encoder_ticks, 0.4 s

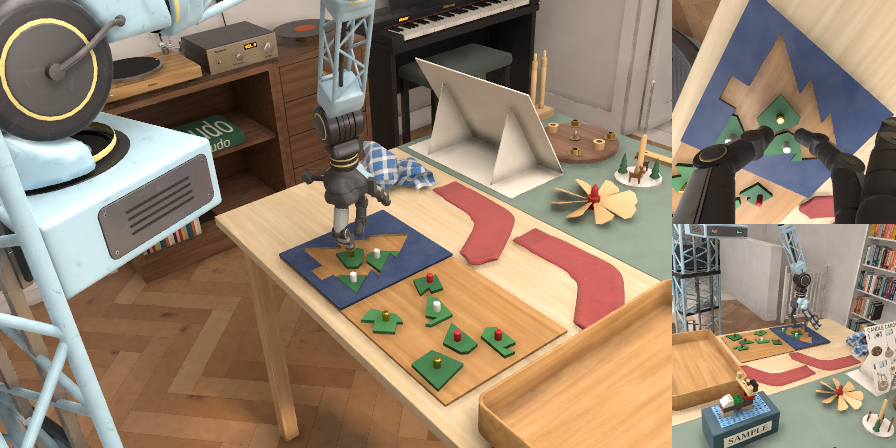R joints 5 78 21 89 -64 22 49, 727 133 75, 6 1 -100, 98 20 6, 27, tips 0 -26 176, 30 123 159, 0 24 178, -30 124 157. Torso joints 851. Camera -253 -632 861, 66 55 -52, 59 -80 -9
2102,2930,2290,3065,1319,2301,2611,27,0,-26,176,30,123,159,0,24,178,-30,124,157,851

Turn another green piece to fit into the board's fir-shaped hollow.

2079,2934,2273,3058,1341,2293,2676,26,0,-26,176,30,125,156,0,24,179,-30,125,157,851
